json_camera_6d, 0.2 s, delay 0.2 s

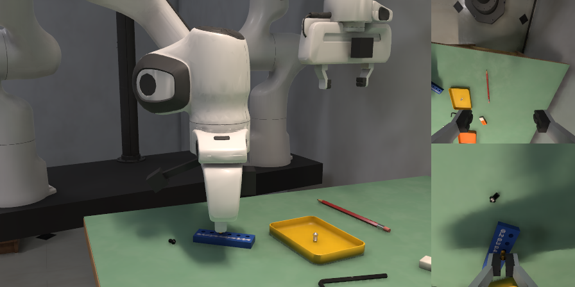R 7 117 716, 1 98 21, -4 -21 98, 6. L 245 -119 898, 0 98 21, 88 -10 47, 80. Camera 294, 0 -98 -21
{"right": {"position": [0.007, 0.117, 0.716], "rotation": [-0.999, 0.015, -0.037, -0.039, -0.207, 0.978], "gripper": 0.006}, "left": {"position": [0.245, -0.119, 0.898], "rotation": [-0.477, -0.179, 0.860, 0.879, -0.101, 0.467], "gripper": 0.080}}

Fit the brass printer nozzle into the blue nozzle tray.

{"right": {"position": [0.007, 0.121, 0.718], "rotation": [-0.968, -0.048, 0.248, 0.253, -0.202, 0.946], "gripper": 0.000}, "left": {"position": [0.245, -0.119, 0.898], "rotation": [-0.477, -0.179, 0.860, 0.879, -0.101, 0.466], "gripper": 0.080}}
